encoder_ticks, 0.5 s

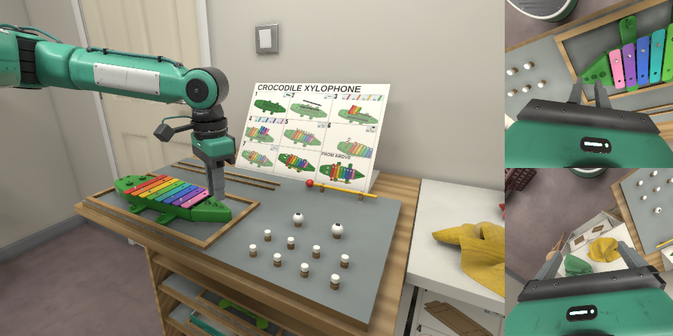R joints 101 37 -86 100 -79 99 -110, 577 -154 282, 0 0 -100, 10 100 0, 110. L joints 88 69 -99 122 83 -81 42, 471 338 85, 1 0 -100, 20 98 0, 23. Torso joints 644. Base. Camera 197 -109 336, 60 71 -36, 76 -65 -4
3201,2467,1070,3183,1147,3174,793,110,3048,2838,922,3434,2993,1130,2522,23,644,0,0,2048

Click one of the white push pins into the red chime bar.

3201,2468,1070,3184,1147,3175,794,110,3057,2756,913,3425,2999,1130,2351,23,643,0,0,2048
